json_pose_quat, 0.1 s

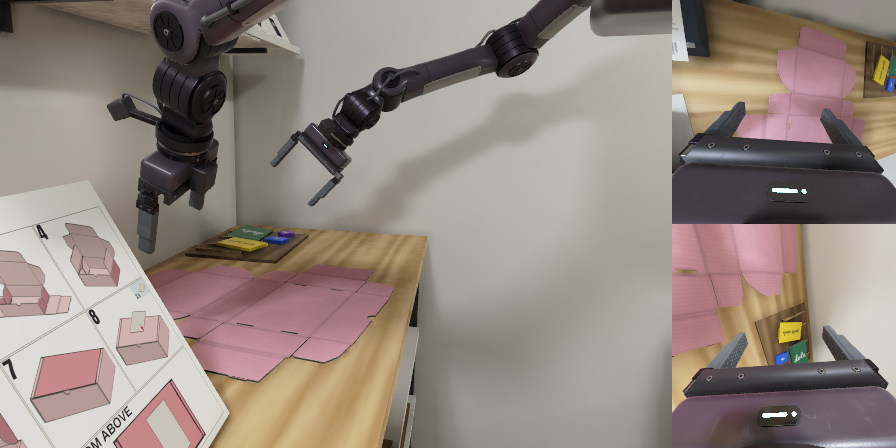R 686 -147 996, 66 17 -73, 74 3 67, 110. L 657 282 988, 42 -29 -86, 4 -94 34, 110. Base. Camera 167 857 1137, 38 -90 -20, -92 -39 2
{"right": {"position": [0.686, -0.147, 0.996], "rotation": [0.200, 0.625, 0.691, 0.305], "gripper": 0.110}, "left": {"position": [0.657, 0.282, 0.988], "rotation": [0.164, 0.963, 0.058, 0.207], "gripper": 0.110}, "base": [0.000, 0.000, 0.000]}

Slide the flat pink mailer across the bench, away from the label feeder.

{"right": {"position": [0.686, -0.146, 0.982]}, "left": {"position": [0.657, 0.283, 0.973]}}
